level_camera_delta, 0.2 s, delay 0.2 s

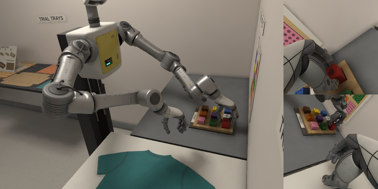R 83 616 785, -2 100 1, 96 1 27, 38, tips 14 24 134, 25 78 136, 7 78 136, -11 79 131. L 374 690 913, 3 100 -1, -91 3 40, 31, tips 15 -27 134, 25 -73 135, 7 -74 136, -11 -68 131. Base. Camera 1528, -5 47 88, 99 11 0

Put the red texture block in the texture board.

R500500500t500500500i499500500m500501500r500500500 L500509499500500500486t502478494i499513497m500507497r500499500 B500500500
